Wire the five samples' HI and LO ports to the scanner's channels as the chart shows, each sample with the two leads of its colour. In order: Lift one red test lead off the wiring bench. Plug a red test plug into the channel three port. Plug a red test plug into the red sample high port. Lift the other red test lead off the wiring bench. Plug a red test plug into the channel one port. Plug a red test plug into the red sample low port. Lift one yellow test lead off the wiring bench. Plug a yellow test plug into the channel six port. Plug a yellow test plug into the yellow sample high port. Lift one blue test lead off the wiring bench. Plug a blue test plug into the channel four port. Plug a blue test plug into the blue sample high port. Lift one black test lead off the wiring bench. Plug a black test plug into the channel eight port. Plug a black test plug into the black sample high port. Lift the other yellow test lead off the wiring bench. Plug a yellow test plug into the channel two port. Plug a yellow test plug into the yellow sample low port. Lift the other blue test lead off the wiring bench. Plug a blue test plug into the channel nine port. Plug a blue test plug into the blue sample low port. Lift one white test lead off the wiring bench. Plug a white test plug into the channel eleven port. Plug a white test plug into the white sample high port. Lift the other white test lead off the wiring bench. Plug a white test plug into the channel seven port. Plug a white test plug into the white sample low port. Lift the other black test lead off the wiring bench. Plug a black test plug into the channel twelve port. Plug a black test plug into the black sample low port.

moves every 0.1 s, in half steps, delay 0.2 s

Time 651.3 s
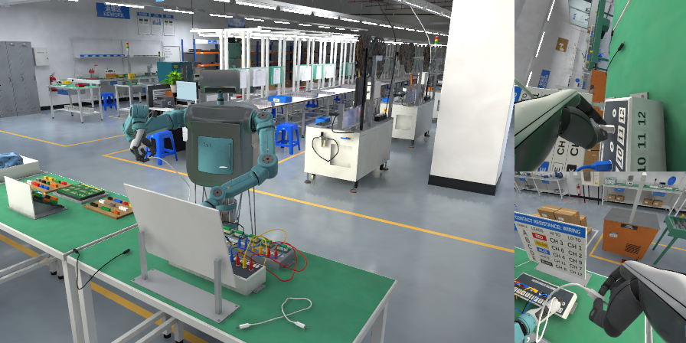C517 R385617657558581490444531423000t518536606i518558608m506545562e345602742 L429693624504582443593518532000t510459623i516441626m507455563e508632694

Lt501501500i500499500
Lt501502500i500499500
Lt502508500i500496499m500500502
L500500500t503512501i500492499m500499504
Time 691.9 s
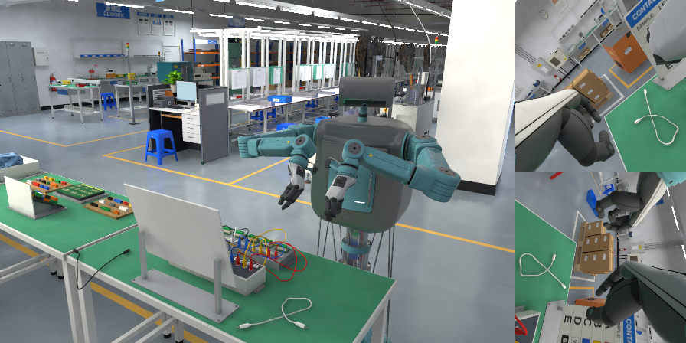C517 R517630570444582490517500401014t515526625i515567626m506543574e488599649 L555632543500600500552500585010t518471607i518435608m506457574e636604547

hold
hold
hold
hold
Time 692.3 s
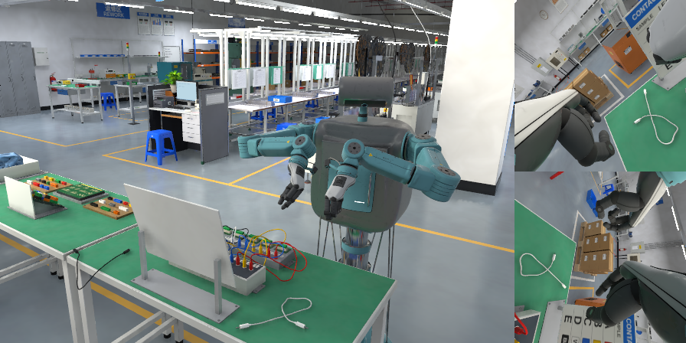C517 R517630570444582490517500401014t515526625i515567626m506543574e488599649 L554632543500600500552500585010t518471607i518435608m506457574e636604547

R500502500 L500502500
R500510498e502528496 L500510500e494526501
R500526498e503560492 L500526500e488558503
R498542500e503584490 L498544500e483582504
R498552498e503590490 L498554498e483588504
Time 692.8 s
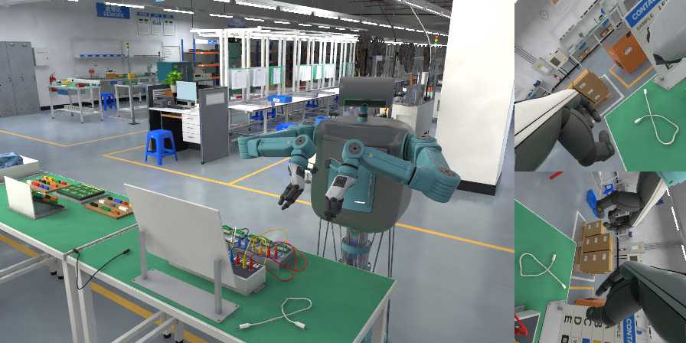C517 R517630570444582490517500401014t515526625i515567626m506543574e488601649 L555632543500600500552500585010t518471607i518435608m506457574e636606547

R500556500500500500500e505590491 L500556498e485588504
R500548500e503578490 L500548500e486576502
R500542500e501568488 L500542500e486566500
R500542500e503568488 L500542500e484570500
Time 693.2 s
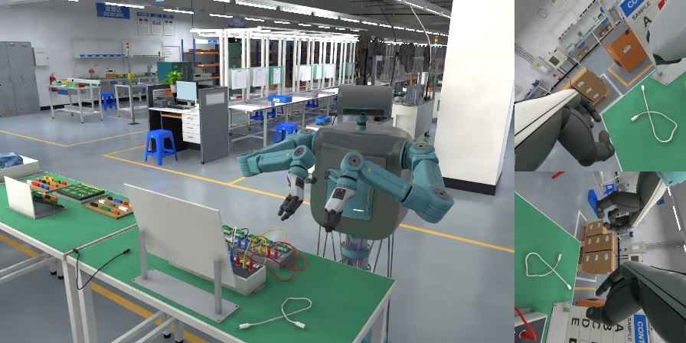C517 R517640570444582490517500401014t515526625i515567626m506543574e489619647 L554642543500600500552500585010t518471607i518435608m506457574e633624548

R500544500e506574487 L500544500e481574504
R500534500e506570485 L500534502e477570503
R502518500e508554483 L502518502e477554505
R502504502e507530489 Le483530506
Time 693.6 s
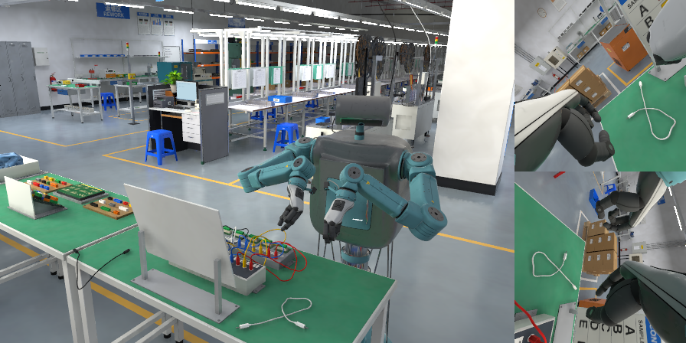C517 R517650570444582490517500401014t515526625i515567626m506543574e490634645 L554653543500600500552500585010t518471607i518435608m506457574e630639548

hold
hold
hold
hold
